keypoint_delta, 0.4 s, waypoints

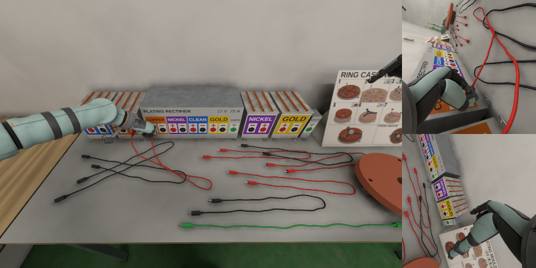R 409 163 289, 27 96 11, -36 0 93, 61, tips 13 -11 103, 13 89 104, 5 37 63. L -203 458 442, 0 91 41, -100 0 -1, 0, tips 21 -36 90, 20 -27 77, 6 -38 53. Base. Head 0 34. Camera 507, 0 71 70, 100 0 0

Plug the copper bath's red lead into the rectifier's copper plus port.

R500500503499501504502501496t500500500i500500500m500500501 L499502502498500500506500500t501473474i501508499m500500500 B500500500
